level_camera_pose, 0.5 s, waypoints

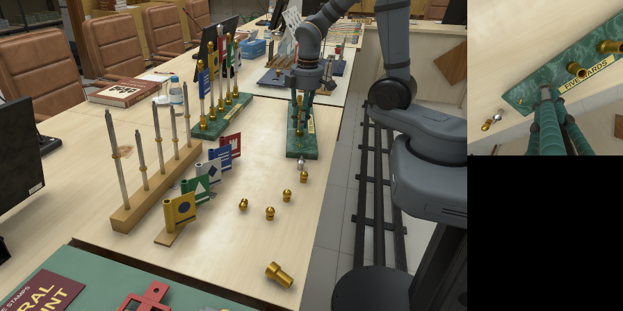R 226 473 985, 1 100 0, 3 0 100, 21. Base. Camera 535, 0 52 86, 100 0 0
R557618496501600500503500600021 B500500500

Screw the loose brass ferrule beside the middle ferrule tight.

R557618496501600500591499542016
